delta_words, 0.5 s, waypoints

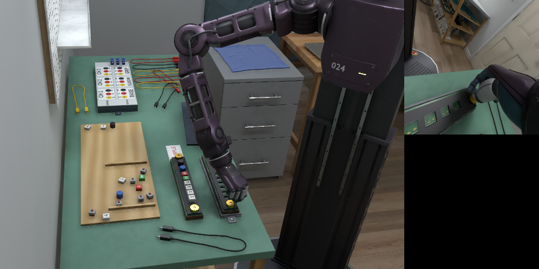R 155 851 988, 0 100 0, 77 -1 -64, 0, tips 8 48 97, 15 44 101, 5 39 57, -8 35 49, -18 34 45. Base. Camera 896, 4 54 84, 100 -7 0

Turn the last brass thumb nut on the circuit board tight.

R up 18 tipaway 0t507515491i503486492m500498500r500500501l501500500 B500500500
